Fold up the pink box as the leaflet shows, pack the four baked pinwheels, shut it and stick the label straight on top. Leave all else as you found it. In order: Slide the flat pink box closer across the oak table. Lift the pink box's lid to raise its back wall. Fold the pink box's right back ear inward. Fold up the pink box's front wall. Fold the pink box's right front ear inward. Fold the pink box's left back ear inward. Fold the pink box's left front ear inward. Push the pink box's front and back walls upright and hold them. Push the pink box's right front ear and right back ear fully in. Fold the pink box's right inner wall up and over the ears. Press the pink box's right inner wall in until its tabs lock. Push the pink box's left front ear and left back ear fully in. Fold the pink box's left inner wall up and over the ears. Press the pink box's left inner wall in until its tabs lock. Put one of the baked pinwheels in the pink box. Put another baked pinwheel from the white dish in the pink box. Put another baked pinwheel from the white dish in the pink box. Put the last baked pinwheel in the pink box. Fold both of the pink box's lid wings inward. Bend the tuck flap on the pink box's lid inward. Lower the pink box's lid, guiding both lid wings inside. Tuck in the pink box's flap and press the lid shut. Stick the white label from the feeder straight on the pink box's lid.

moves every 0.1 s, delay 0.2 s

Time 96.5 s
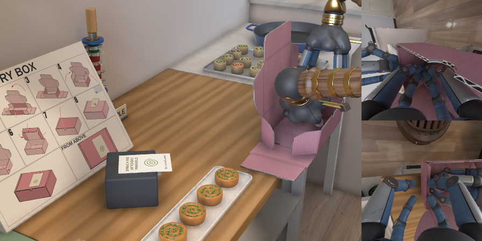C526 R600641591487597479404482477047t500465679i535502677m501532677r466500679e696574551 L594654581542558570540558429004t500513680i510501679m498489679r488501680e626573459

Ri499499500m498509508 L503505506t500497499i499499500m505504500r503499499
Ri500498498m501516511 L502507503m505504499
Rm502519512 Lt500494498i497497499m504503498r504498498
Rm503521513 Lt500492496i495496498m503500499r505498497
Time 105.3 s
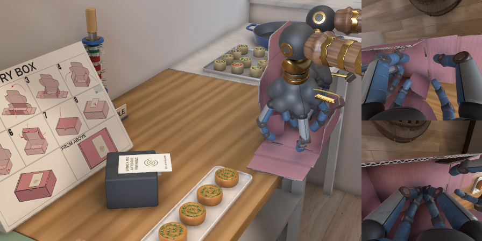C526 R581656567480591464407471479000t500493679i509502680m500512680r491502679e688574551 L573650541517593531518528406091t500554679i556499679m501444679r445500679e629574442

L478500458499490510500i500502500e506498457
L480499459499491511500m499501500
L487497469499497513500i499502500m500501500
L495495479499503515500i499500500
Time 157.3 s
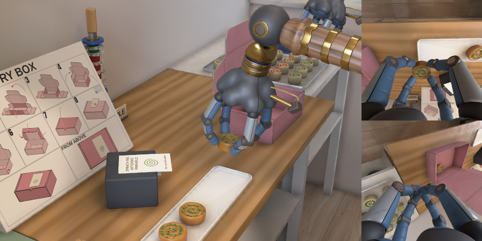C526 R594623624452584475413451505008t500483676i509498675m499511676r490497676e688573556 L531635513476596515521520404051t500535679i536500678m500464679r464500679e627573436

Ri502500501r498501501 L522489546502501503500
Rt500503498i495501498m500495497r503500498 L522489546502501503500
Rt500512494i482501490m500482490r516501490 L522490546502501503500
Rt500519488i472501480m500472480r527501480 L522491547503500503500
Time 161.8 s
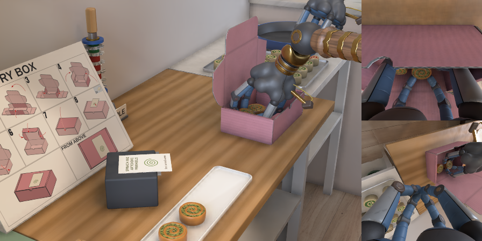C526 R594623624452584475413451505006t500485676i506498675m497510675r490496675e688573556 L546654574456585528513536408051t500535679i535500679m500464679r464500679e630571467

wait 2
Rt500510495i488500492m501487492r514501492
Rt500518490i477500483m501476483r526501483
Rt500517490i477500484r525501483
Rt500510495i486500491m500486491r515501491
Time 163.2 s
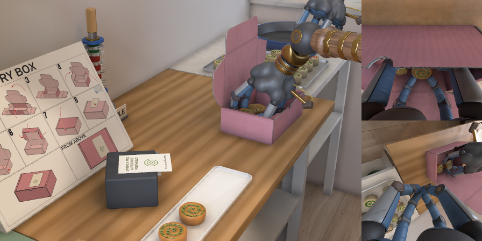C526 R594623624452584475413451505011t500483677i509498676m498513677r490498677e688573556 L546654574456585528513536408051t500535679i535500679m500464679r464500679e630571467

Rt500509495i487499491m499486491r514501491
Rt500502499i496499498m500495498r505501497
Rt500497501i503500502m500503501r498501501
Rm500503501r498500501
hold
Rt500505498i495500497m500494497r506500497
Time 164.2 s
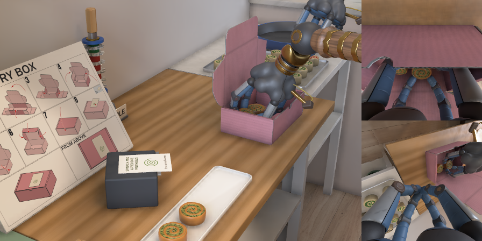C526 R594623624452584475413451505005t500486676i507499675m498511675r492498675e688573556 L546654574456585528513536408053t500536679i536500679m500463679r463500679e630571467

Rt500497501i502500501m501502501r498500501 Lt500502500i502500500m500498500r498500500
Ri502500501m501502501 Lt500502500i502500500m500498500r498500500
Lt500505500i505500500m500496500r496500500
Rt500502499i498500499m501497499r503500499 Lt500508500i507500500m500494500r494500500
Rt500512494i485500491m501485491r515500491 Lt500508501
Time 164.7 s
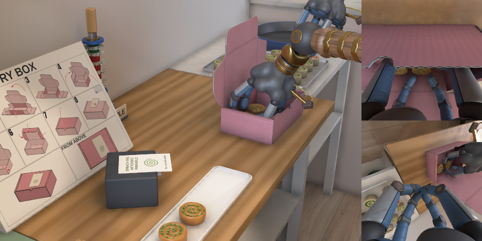C526 R594623624452584475413451505012t500482677i509499676m499514677r490498676e688573556 L546653574456585528513537408060t500539678i540500679m500460679r460500679e630571467

Rt500519488i475501481m501474481r526501481 Lt500508501m500496500r496500500
Rt500515491i479501485m501479485r521501485 Lt500507501i503500500
Rt500508496i488500492m500488492r512501492 L502496498m500497500r497499500
Rt500501499i497500498m500497498r503501498 L504491497t500506502i503500501m500497500r497499500
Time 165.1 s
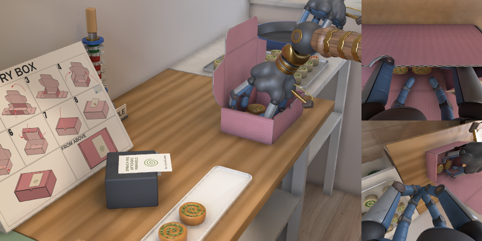C526 R594623624452584475413451505005t500486676i507499675m499511675r492498675e688573556 L546653574456585528513536408068t500544678i544500678m500456679r456501679e630571467

Rt500498501i503500501m500503501r498501501 L506481495t500502501i501500500m500499500r499500500
Rt500498501i502499501m500502501r498501501 L509472492t500498500i499500500
L513465490500500499500t500496500i499500500m500501500r501500500
Rt500502499i498499499m500497499r502501499 L517461489499500497500
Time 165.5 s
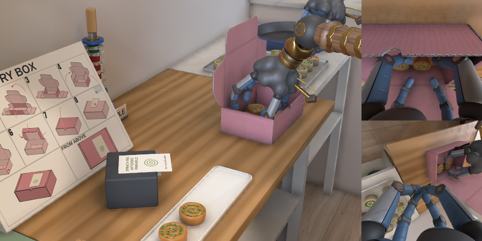C526 R594623624452584474413451505011t500483677i509499676m499514676r490498676e688573556 L549646572456585528513537408074t500548679i546500679m500454679r454500679e631572462

Rt500511494i485499491m500485491r515501491 L511466478498500496500
Rt500518488i475499481m500474481r525501481 L502476463496500494500
Rt500514491i480499485m500479485r521501485 L492486453496499494500
Rt500507496i489500493m500488493r512501493 L486492450497499495500
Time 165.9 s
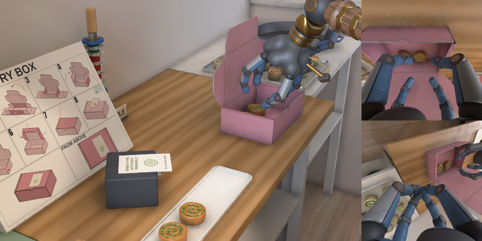C526 R594623624452584474413451505005t500486675i507499674m499511675r492498675e688573556 L553631560462589525515532407070t500545679i545500679m500455679r455500679e630573453

Rt500501500i498500499m500498499r503500499 L482497449498500496500
Rt500497501i503500502m500503502r497500502 L480500450498500497500
L478501451498499497500e495499475
L478502451498499497500
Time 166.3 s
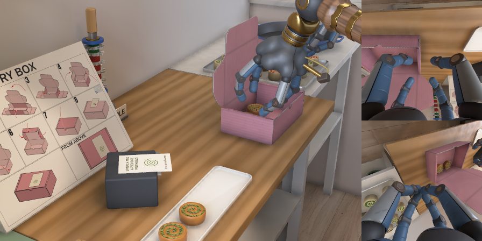C526 R594623624452584474413451505010t500484677i509499676m499513676r491498676e688573556 L546630541466592522517529406070t500545679i545500679m500455679r455500679e629574440

Rt500507497i491500495m500491495r508500495 L478503452
Rt500516492i479501486m500478486r521500486 L477504452499500498500
Rt500519489i474500481m500473481r526501481 L477505452499499498500
Rt500511494i483500489m500483489r517500489 L477505453499499498500
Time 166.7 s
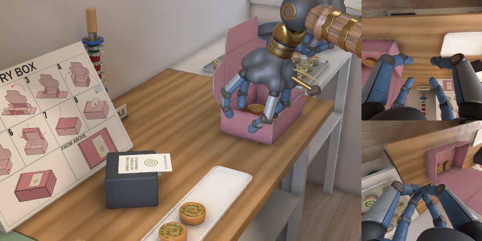C526 R594623623452584475413451505005t500486676i507499675m499511675r492498675e688573556 L535632518470593520519526405070t500545679i545500679m500455679r455500679e627573429

Rt500504497i492501495m500492495r508500495 L477505454
Rt500498501i501501501m500501501r499500501 L477506453498500499500e499499490
Rt500498501i502501501m499502501r498500501 L477507453498499499500e498499494
L476506455499499499500e498500499
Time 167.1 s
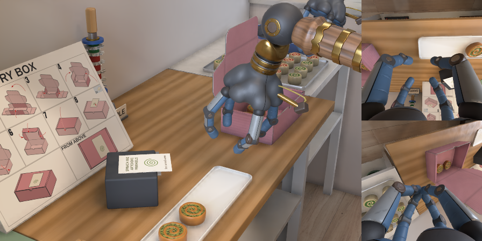C526 R594623623452584475413451505008t500485676i508499676m499512676r491498676e688573556 L526634500472594518520524405070t500545679i545500679m500455679r455500679e628572423

L476507454499499499500e498500503
Rt500506496i491500495m500490494r509500494 L477508454499499499500e497501507
Rt500514491i479501486m500479486r521500486 L476508455499499499500e496502513
Rt500518488i474501481m500474481r526500481 L476508456498499499500e495503521
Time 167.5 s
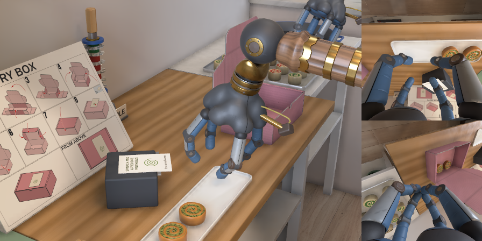C526 R594623623452584475413451505008t500485676i507499675m498512676r491498676e688573556 L513638477474595517521522405070t500545679i545500679m500455679r455500679e627572423

Rt500511494i484501489m500483489r517500489 L480509462498498499500
Rt500504498i493500496m500492496r508500496 L484509471
Rt500498501i502500501m500501501r499501501 L492506484
Rt500497501i503500501m500502501r498500501 L499502494498499500500
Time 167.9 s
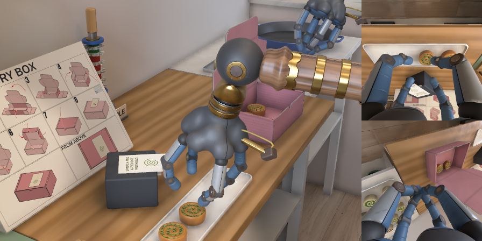C526 R594623623452584475413451505007t500485676i507499676m498512676r491498676e688573556 L505642462476596516523521405070t500545679i545500679m500455679r455500679e625573434

hold
Rt500501499i498500499m499497499r502501499
Rt500511494i485500491m499485490r515501490 L501499500
Rt500519489i473500482m499474481r525501481
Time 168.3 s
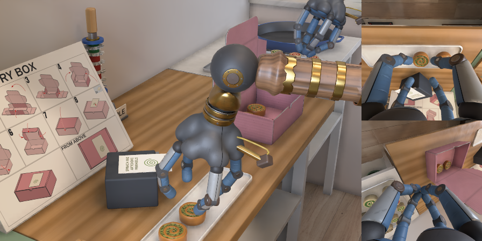C526 R594623623452584475413451505011t500483677i509499676m498514677r489498677e688573556 L505643461476596514524520405070t500545679i545500679m500455679r455500679e625573437

Ri475500482
Rt500510494i484500490m500485490r515500490
Rt500503498i493500496m501494496r507500496
Rt500497501i502501501m501502501r498500501
Ri502501501m501502501r498499501
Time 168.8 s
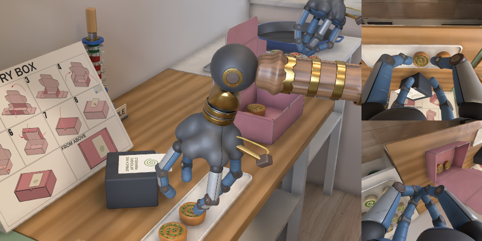C526 R594623623452584475413451505007t500485676i506500675m497513675r490498676e688573556 L505643462476596514524519405070t500545679i545500679m500455679r455500679e625573437

Rt500499501m501501501
Rt500502500i498501499m501497499r502499499
Rt500511495i486501491m501485491r514500491
Rt500518488i475501481m501474481r525499481
Rt500514491i479501485m501479485r521499485
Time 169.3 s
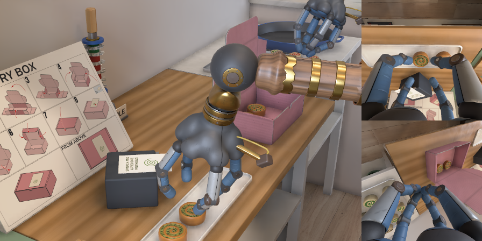C526 R594623623452584475413451505006t500486676i506500675m497512675r491498675e688573556 L505643462476596514524519405070t500545679i545500679m500455679r455500679e625573437

Rt500507496i488500493m501488493r511500493
Rt500500499i497500499m501497499r503500499
Rt500496501i503500502m501502502r497500502
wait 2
Rt500507497i492500495m501491494r509501495
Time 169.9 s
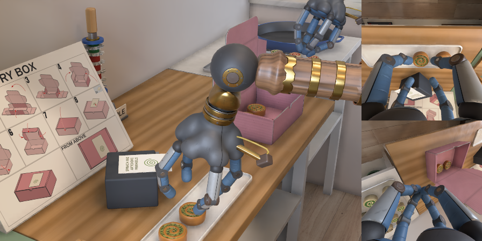C526 R594623623452584475413451505012t500483677i509500677m497514677r488498676e688573556 L505643462476596514524519405070t500545679i545500679m500455679r455500679e625573437

Rt500516492i480500486m501479486r522501486
Rt500519489i475500481m501474481r527501481
Rt500511494i484500489m500484489r518501489
Rt500504497i493500495m501493495r509501495
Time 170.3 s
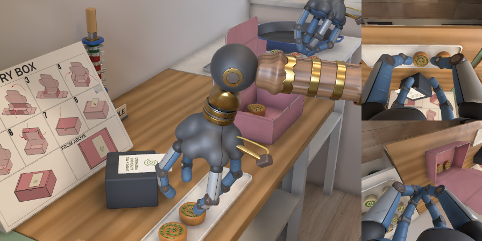C526 R594623623452584475413451505006t500486676i507500675m497512675r491498675e688573556 L505643462476596514524519405070t500545679i545500679m500455679r455500679e625573437

Rt500498501i502499501m501501501r500501501
Rt500497501i503499501m501502501r498502501
Ri502499501
hold
Rt500507497i490500495m500490495r509501495
Rt500516492i478500486m500479486r521501486
Rt500519488i473500480m500473480r526501480
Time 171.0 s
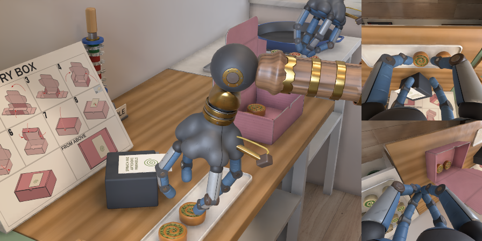C526 R594623623452584475413451505010t500484677i508500676m498514676r490499676e688573556 L505643462476596514524519405070t500545679i545500679m500455679r455500679e625573437

Rt500512493i482500488m500482488r517501488 L501505501
Rt500505497i491500495m500491495r509501495 L501515503
Rt500498500i500501500m501500500r500500501 L501521503
Rt500497501i502501501m501502501r498500501 L501520502
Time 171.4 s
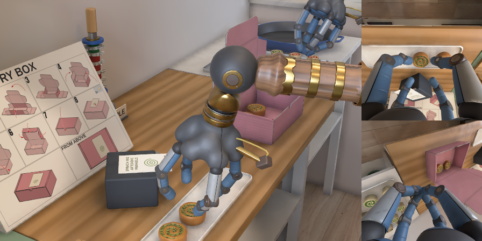C526 R594623623452584475413451505006t500487676i507500676m498512675r491499675e688573556 L505646462476596514524520405070t500545679i545500679m500455679r455500679e625573439

L501516501
Rr499500500 L502514500
Rt500508496i488501493m501488493r511500493 L502510499
Rt500517490i477501484m501477484r523500484
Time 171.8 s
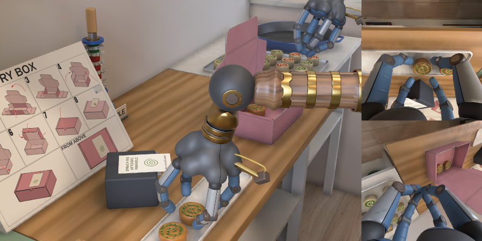C526 R594623623452584475413451505012t500484677i509500677m499515677r489499677e688573556 L504654463476596514524520405069t500544679i545500679m500455679r455500679e624573444

Rt500517489i476501482m501475482r524500482 L501503500
Rt500510494i485500489m500485490r515501490 Lt500503500
Rt500503499i494500497m500494497r506501497 Lt500503501
Rt500497502i503500502m500502502r498501502 Lt500504501
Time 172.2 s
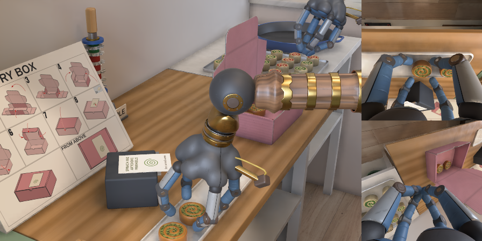C526 R594623623452584475413451505005t500487675i507500675m499512675r492499675e688573556 L504654463476596513524519405068t500543678i544499678m500455679r455500679e624573446

Ri502499501
Rt500499500
Lt500504502i502501501
Rt500509495i488500492m500486492r513501492 Lt500505502
Rt500517490i477500483m500475483r524501483
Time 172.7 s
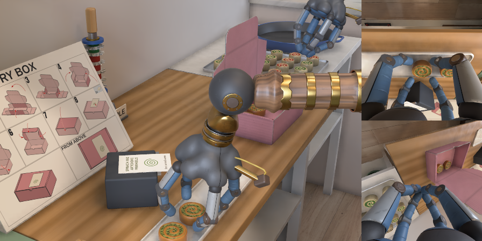C526 R594623623452584475413451505011t500484677i509500676m499515677r490500677e688573556 L504654463476596513524519405068t500543678i544500678m500455679r455500679e624573446

Rt500516490i477500483m500476483r523501483
Rt500509495i486500491m500486491r514501491 Lt500506502
Rt500502498i495500497m500495497r505500497
Rt500497501i503500502m500502501r497500502 Li503501502
Rt500497501 Lt500506502
hold
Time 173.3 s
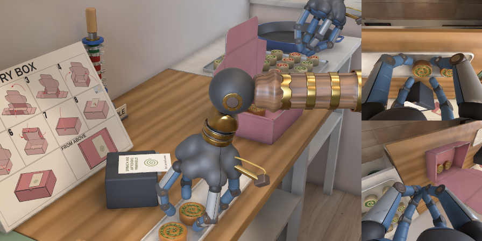C526 R594623624452584475413451505011t500484677i509500676m499515677r490499677e688573556 L504654463476596513524519405069t500544678i544500679m500455679r455500679e624573446

Rt500505497i494500496m500493496r506500496 Lt500506502
Rt500514492i482500487m500481487r518500487
Rt500520488i473500479m500472479r527501479 Lt500507502i504500501
Rt500512493i482500488m500482488r518501488
Rt500505497i491500495m501491495r509500495
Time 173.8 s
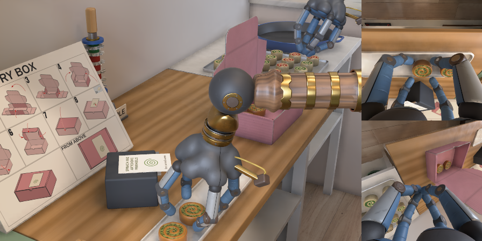C526 R594623624452584475413451505005t500488675i507500674m499512675r492500675e688573556 L504654463476596513524519405069t500544679i544501679m500455679r455500679e624573446

Rt500499500i500499500m501499500r500499500
Rt500497502i503499502m501502502r497499502
Rt500498501m501501501 Li505500501
Lt500503502i501499501m500502500r501500500
Rt500507496i492500494m501491494r510500494 Lt500497501i496499500m500505500r505500500
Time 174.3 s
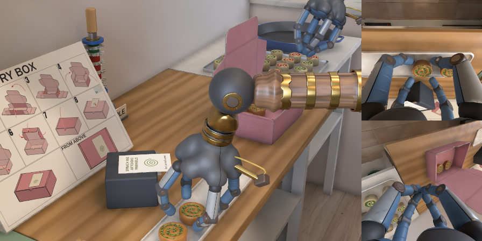C526 R594623624452584475413451505011t500484677i510499677m500515677r489499677e688573556 L504654463476596513524519405069t500544679i544501679m500455679r455500679e624573446

Rt500516491i480500486m501479486r522500485 Lt500496500
Rt500519488i475500481m501474481r527500480 Lt500495500i495500500m500505500r505500500
Rt500511494i484500490m500484490r517500489 Lt500495500i495501500m500505500r505500500
Rt500505498i493500496m500493496r508500496 Li496501500m500505500r505500500
Rt500498501i502499501m500501501r499501501 Lt500497501i496501501m500505500r505500500
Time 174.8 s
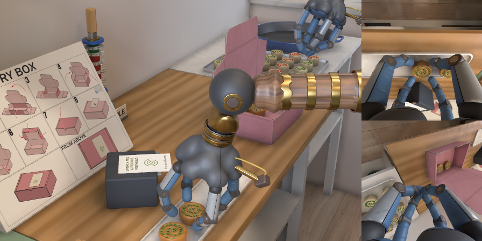C526 R594623623452584475413451505005t500487676i508499675m500512675r492499675e687573556 L505655463476596513524519405056t500537678i538499678m500462679r461500679e624573446

Rt500498501i503499502m500502502r498501502 Lt500501501i501500501m500501500r505500500
Rt500499500r499501501 Lt500501500i499500500m500502499r501500500
Rr500501500 Lt500497499i495500498m500506498r505500498
Rt500507496i491499495m499490494r510501494 L501501501t500495498i492500497m500509496r507500496
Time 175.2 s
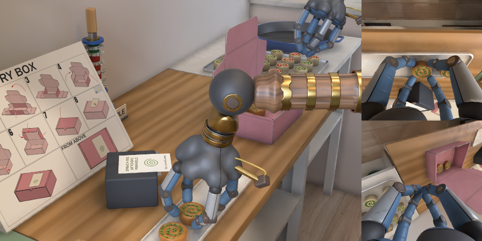C526 R594623623452584475413451505011t500484678i511499677m500515677r490500677e688573556 L504655463476596513524519405053t500536679i537500679m500464679r465500679e624573446

Rt500515491i480499486m499479485r521501485 L501495501r507500497
Rt500518488i475499480m499474480r526501480 L501486501m500508497
Rt500511493i484499489m499484489r517501488 L504478504m500507498
Rt500504498i493499496m499493496r507501496 L508475509500501500500e503499476
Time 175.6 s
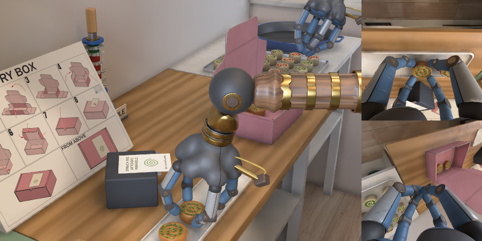C526 R594623623452584475413451505005t500487676i508499675m500512675r493500675e688573556 L504652463476596513524519405050t500535678i536500679m500465678r466500678e624574443

Rt500498501i502500501m500501501r498500501 L515478523e503499478
Rt500497501i503500502m500502502r497500502 L522483537500501499500e503499482
Rm500501501r498500501 L526486544500501498500
L526487546499501498500
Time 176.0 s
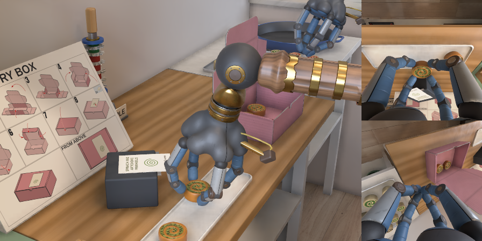C526 R594623623452584475413451505010t500484677i510499676m500514676r490499676e688573556 L510643473476596513523518404050t500535678i536500679m500465679r466500678e626573431

Rt500507496i491500494m500491494r509500494 L525488546499501498500
Rt500516491i478500485m500478485r522500485 L525488546499501498500
Rt500519489i473500481m500473481r526500481 L525488545500501498500
Rt500511494i483501489m500482489r517500489 L525488545499501497500
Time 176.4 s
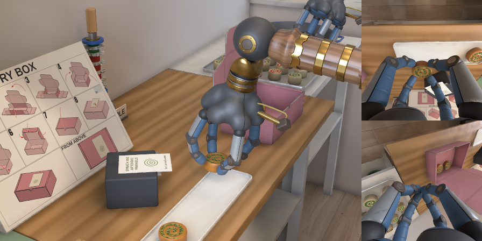C526 R594623624452584475413451505006t500486676i508499675m500512675r492499675e688573556 L521638493479597511523516404050t500535678i536500679m500465679r466500678e626573433

Rt500504498i492501496m500492496r508500496 L525489545
Rt500498501i501501501m500500501r499500501 L525489546499500498500
Rt500497501i502501501m500501501r498499501 L524489545499500497500
Rt500499500 L524490547499501497500
